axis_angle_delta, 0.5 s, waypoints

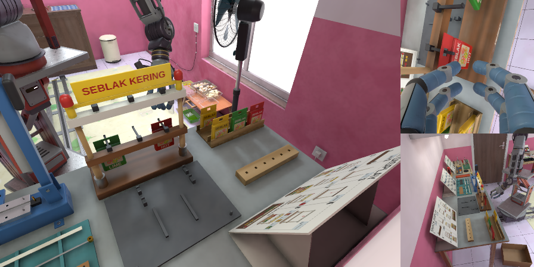R 724 93 169, 28 -54 -79, -83 26 -48, 16, tips 18 -16 146, 18 16 146, -18 16 146, -18 -16 147. Base. Camera 1113 -426 572, -32 70 -64, 90 43 1

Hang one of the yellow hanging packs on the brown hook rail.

position: 10.8 12.9 -1.9; rotation: 0.86 0.44 -0.27 33.8; thumb: 0.0 0.0 0.0; index: 0.0 0.0 0.0; middle: 0.0 0.0 0.0; ring: 0.0 0.0 0.0
